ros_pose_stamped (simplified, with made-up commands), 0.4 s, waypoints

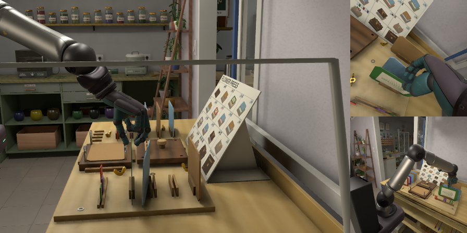R 599 -270 158, 0 0 -100, 100 1 0, 12, tips 15 33 125, 24 60 125, 6 60 126, -10 40 66, -21 39 59. Base. Camera 615 -1172 427, 10 97 -23, 99 -11 -1
pose: {position: {x: 0.5988, y: -0.2698, z: 0.1584}, orientation: {x: -0.702, y: -0.712, z: -0.002, w: 0.001}}
gripper: {position: 0.0122}
thumb: {thumb_x: 0.0153, thumb_y: 0.0332, thumb_z: 0.1246}
index: {index_x: 0.0236, index_y: 0.0603, index_z: 0.1251}
middle: {middle_x: 0.0063, middle_y: 0.0604, middle_z: 0.1255}
ring: {ring_x: -0.0097, ring_y: 0.0401, ring_z: 0.0661}
little: {little_x: -0.0215, little_y: 0.0388, little_z: 0.0593}
base: {forward: 0.0000, left: 0.0000, turn_left: 0.000}

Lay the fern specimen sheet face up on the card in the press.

pose: {position: {x: 0.5975, y: -0.2711, z: 0.1414}, orientation: {x: -0.705, y: -0.709, z: -0.001, w: -0.003}}
thumb: {thumb_x: 0.0153, thumb_y: 0.0330, thumb_z: 0.1246}
index: {index_x: 0.0236, index_y: 0.0605, index_z: 0.1251}
middle: {middle_x: 0.0063, middle_y: 0.0604, middle_z: 0.1250}
ring: {ring_x: -0.0097, ring_y: 0.0401, ring_z: 0.0662}
little: {little_x: -0.0212, little_y: 0.0389, little_z: 0.0597}
base: {forward: 0.0006, left: 0.0007, turn_left: 0.000}
